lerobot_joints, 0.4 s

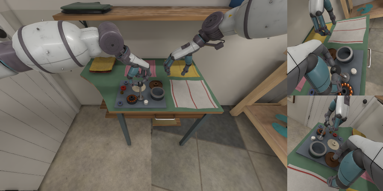R joints -19 139 37 95 -23 45 106, 753 -187 882, 0 0 -100, 9 100 0, 60, tips 21 18 153, 30 98 155, 6 98 154. L joints 122 44 -84 115 82 -64 22, 667 22 869, -13 5 -99, -61 78 12, 13, tips 24 -34 133, 26 -80 135, 8 -55 81. Torso joints 288. Base. Head 0 48. Camera 254 0 1236, 67 0 -74, 0 -100 0
{"right_j1.pos": -18.7, "right_j2.pos": 139.0, "right_j3.pos": 37.3, "right_j4.pos": 95.2, "right_j5.pos": -23.0, "right_j6.pos": 44.7, "right_j7.pos": 106.1, "right_grip.pos": 50, "right_thumb_x.pos": 21.4, "right_thumb_y.pos": 17.8, "right_thumb_z.pos": 153.2, "right_index_x.pos": 29.6, "right_index_y.pos": 98.2, "right_index_z.pos": 154.5, "right_middle_x.pos": 6.1, "right_middle_y.pos": 98.2, "right_middle_z.pos": 154.2, "left_j1.pos": 121.7, "left_j2.pos": 44.3, "left_j3.pos": -84.3, "left_j4.pos": 115.3, "left_j5.pos": 82.1, "left_j6.pos": -64.0, "left_j7.pos": 21.7, "left_grip.pos": 11, "left_thumb_x.pos": 24.2, "left_thumb_y.pos": -33.6, "left_thumb_z.pos": 133.2, "left_index_x.pos": 25.9, "left_index_y.pos": -80.2, "left_index_z.pos": 135.2, "left_middle_x.pos": 8.4, "left_middle_y.pos": -54.5, "left_middle_z.pos": 81.5, "t1.pos": 288.4, "forward.pos": 0.0, "left.pos": 0.0, "turn_left.pos": 0.0, "pan.pos": 0.1, "tilt.pos": 48.0}

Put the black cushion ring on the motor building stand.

{"right_j1.pos": -18.9, "right_j2.pos": 139.0, "right_j3.pos": 37.3, "right_j4.pos": 95.2, "right_j5.pos": -23.0, "right_j6.pos": 44.7, "right_j7.pos": 106.0, "right_grip.pos": 51, "right_thumb_x.pos": 21.6, "right_thumb_y.pos": 17.6, "right_thumb_z.pos": 153.2, "right_index_x.pos": 29.6, "right_index_y.pos": 99.2, "right_index_z.pos": 155.0, "right_middle_x.pos": 6.1, "right_middle_y.pos": 98.3, "right_middle_z.pos": 154.2, "left_j1.pos": 119.7, "left_j2.pos": 44.3, "left_j3.pos": -85.6, "left_j4.pos": 115.2, "left_j5.pos": 79.7, "left_j6.pos": -62.2, "left_j7.pos": 21.7, "left_grip.pos": 9, "left_thumb_x.pos": 24.0, "left_thumb_y.pos": -35.1, "left_thumb_z.pos": 131.9, "left_index_x.pos": 25.9, "left_index_y.pos": -76.5, "left_index_z.pos": 134.1, "left_middle_x.pos": 8.3, "left_middle_y.pos": -54.5, "left_middle_z.pos": 81.4, "t1.pos": 290.0, "forward.pos": 0.1, "left.pos": -0.1, "turn_left.pos": 0.0, "pan.pos": -0.1, "tilt.pos": 48.0}
